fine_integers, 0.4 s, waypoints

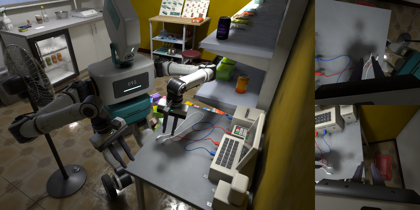R 483 -213 140, 28 25 -93, 20 -96 -20, 28. L 404 44 101, -13 -4 -99, -77 -62 13, 31. Base. Camera 973 -397 745, -69 46 -56, 56 83 -2
48322,-21309,13981,-28666,-2484,-4426,2782,40366,4418,10137,27450,-13148,-1498,3079,0,0,0

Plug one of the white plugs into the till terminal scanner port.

48316,-21309,13989,-28669,-2484,-4430,2782,38972,3856,9137,24543,-16434,-977,3079,0,2,1
